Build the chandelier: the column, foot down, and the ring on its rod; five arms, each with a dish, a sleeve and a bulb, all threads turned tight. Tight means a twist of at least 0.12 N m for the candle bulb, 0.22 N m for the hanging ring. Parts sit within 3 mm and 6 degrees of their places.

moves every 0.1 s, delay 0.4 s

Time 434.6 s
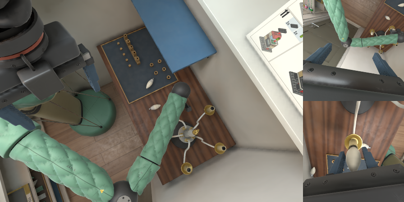C576 R538737305501600499449499414046e473664198 L463570264498596471577520561110e459556399

hold
R499499501500500500483
hold
hold
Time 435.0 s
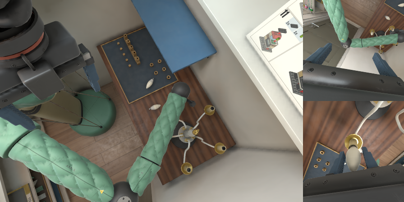C576 R537737305501600499471499404046e473663198 L462570264498596471577520561110e459556399

hold
hold
hold
R498498501500523500500
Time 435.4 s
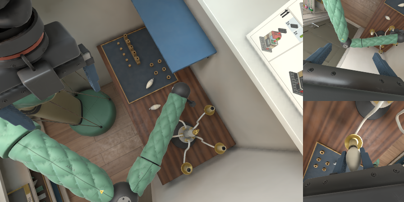C576 R538737305501600499472499404034e473663198 L463570264498596471577520561110e459556399

R498498501500546499500
R498498501500553499500e501510506
R499498501500553499500
R499498502500554499500
R498499502500553500500e500511505
R498498501501554500500
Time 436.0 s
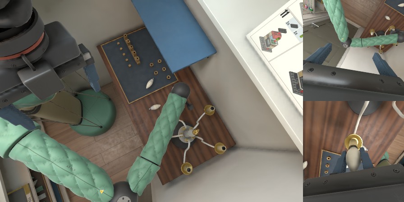C576 R537737305501600499433500426034e472666198 L463570264498596471577520561110e459556399

R498498501501554499500
R498499501500553499500e499512505
R498499501500553500500
R499498501501553500500
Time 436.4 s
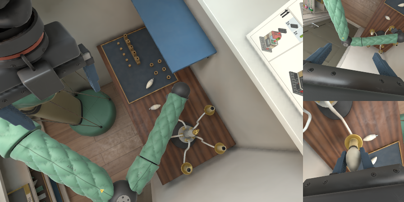C576 R538737305501600498400501499034e471670199 L463570264498596471577520561110e459556399

R499498501501554499500e499513506
R499499501500553499500
R499499501500553499500
R498499501500555499500e499513506
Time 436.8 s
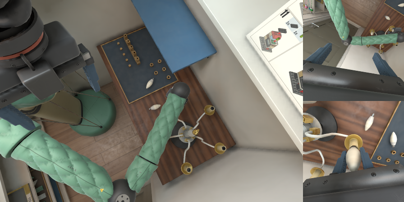C576 R537737305501600499439501579034e470675199 L462570264498596471577520561110e459556399

R499498501500553499500
R499498501500553499500
R498499501500553499500e498514507
R498499501500553499500
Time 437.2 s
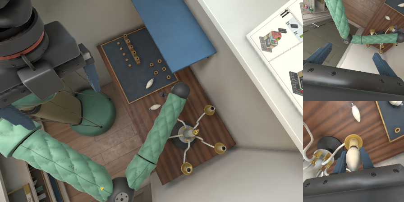C576 R537737305501600499507501600034e468680200 L462570264498596471577520561110e459556399

R499499501500553499500
R499499501500553499500e497516508
R499498500500551499500
R498499501500539500500
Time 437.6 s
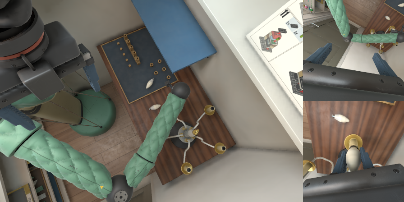C576 R537737305501600498584500555034e466686201 L462570264498596471577520561110e459556399

R498499501500524500512
R499499501500512500500e501502504
hold
hold
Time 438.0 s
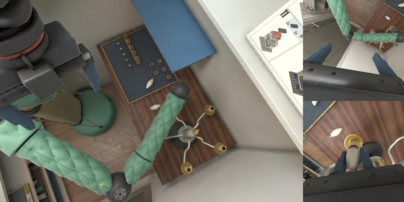C576 R538737305501600498600499491034e464692203 L462570264498596471577520561110e459556399

hold
hold
R498498501500477500500
R498498501500454500500
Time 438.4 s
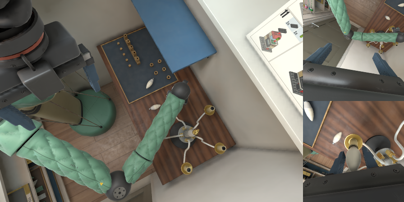C576 R538738305501600498597499475046e464692203 L462570264498596471577520561110e459556399

R499497501500447501500e508485499
R499498501499446501500
R499498500500446501500
R498498501500447501500e506487500
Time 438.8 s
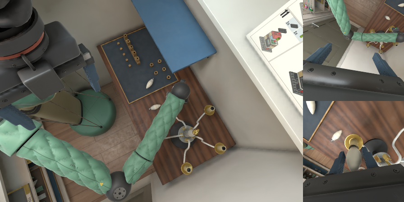C576 R537738305501600499600499509046e465690202 L463570264498596471577520561110e459556399

R499498501500446501500
R499498501499446501500
R498499501499447501500
R499498501500447500500e506488502
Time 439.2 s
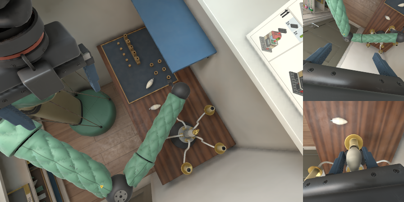C576 R537738305501600499553501585046e467683200 L463570264498596471577520561110e459556399

R499498501500447501500
R499497501500446501500
R498499501500447501500
R499498500499447500500e506489503
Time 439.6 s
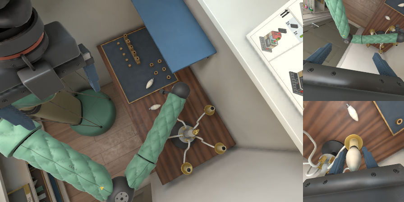C576 R538738305501600499473502596046e469678200 L463570264498596471577520561110e459556399

R499498501499447500500
R499498501499445501500
R498498501500447501500
R498498501500447501500e505491503
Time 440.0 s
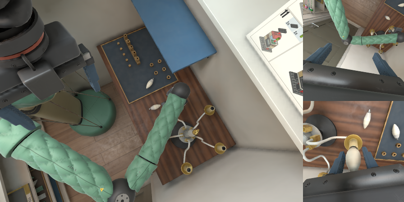C576 R538738305501600498411502546046e470672199 L463570264498596471577520561110e459556399

R499498501499446501500
R499498501499447501500
R499498501500446501500
R499498501500448500500e504493503
